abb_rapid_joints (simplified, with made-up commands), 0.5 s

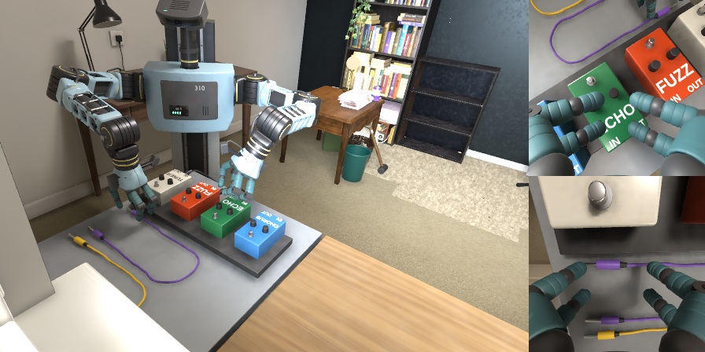R joints 109 22 -114 71 113 -81 -3, 561 -126 778, -2 2 -100, 69 72 0, 65, tips 19 -41 125, 19 41 125, -19 40 125, -19 -41 125. L joints 91 36 -80 70 -71 76 -133, 601 111 840, 12 -53 -84, -97 -22 0, 23, tips 19 20 109, 19 -20 109, -19 -20 109, -19 20 109. Torso joints 474. Base. Camera 1324 84 1324, -85 15 -50, 13 99 6
T_ROB_R: MoveAbsJ [108.7,22.4,-113.5,70.6,113.3,-81.3,-3.4], v10, fine, tool0;
T_ROB_R: g_MoveTo 65.3;
T_ROB_R: Set_thumb [18.5,-40.8,125.0];
T_ROB_R: Set_index [18.6,40.7,124.7];
T_ROB_R: Set_middle [-18.6,40.5,124.5];
T_ROB_R: Set_ring [-18.6,-40.6,124.8];
T_ROB_L: MoveAbsJ [91.5,35.7,-80.1,70.5,-70.5,75.9,-133.2], v10, fine, tool0;
T_ROB_L: g_MoveTo 23.2;
T_ROB_L: Set_thumb [18.6,19.8,109.3];
T_ROB_L: Set_index [18.6,-19.6,109.1];
T_ROB_L: Set_middle [-18.6,-19.6,109.5];
T_ROB_L: Set_ring [-18.6,20.2,109.4];
Set_torso [473.8];
Set_base [0.0,0.0,0.0];

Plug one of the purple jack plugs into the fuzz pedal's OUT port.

T_ROB_R: MoveAbsJ [104.6,22.2,-113.9,66.0,111.5,-79.5,-7.1], v80, fine, tool0;
T_ROB_R: g_MoveTo 65.1;
T_ROB_R: Set_thumb [18.6,-40.8,125.0];
T_ROB_R: Set_index [18.6,40.8,124.8];
T_ROB_R: Set_middle [-18.6,40.6,125.1];
T_ROB_R: Set_ring [-18.6,-40.5,124.9];
T_ROB_L: Set_thumb [18.6,20.0,109.4];
T_ROB_L: Set_index [18.6,-19.5,109.1];
T_ROB_L: Set_middle [-18.6,-19.3,109.4];
T_ROB_L: Set_ring [-18.6,20.5,110.0];
Set_base [0.0,0.1,0.0];
